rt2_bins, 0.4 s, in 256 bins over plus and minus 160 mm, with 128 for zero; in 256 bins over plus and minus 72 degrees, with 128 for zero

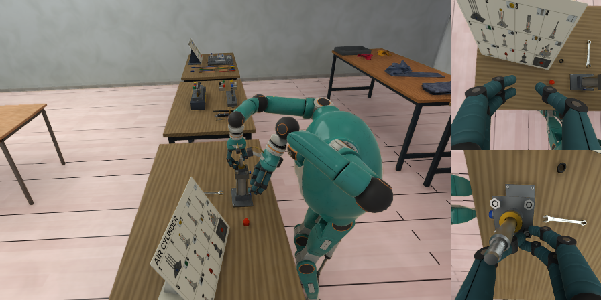R 436 68 185, 1 -1 -100, 96 28 1, 0, tips 0 -9 144, 12 12 147, -12 -5 141. L 332 422 336, 42 8 -91, 16 -99 -2, 30, tips 0 24 146, 12 -23 147, -12 -23 147. Base. Camera 286 1203 940, 15 -85 -51, -99 -15 -3

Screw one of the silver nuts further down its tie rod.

0 127 128 128 128 128 104 255 128 122 132 128 133 131 128 132 130 128 128 128 128 128 128 194 128 128 128 128 128 128 128 128 128 128 128 128
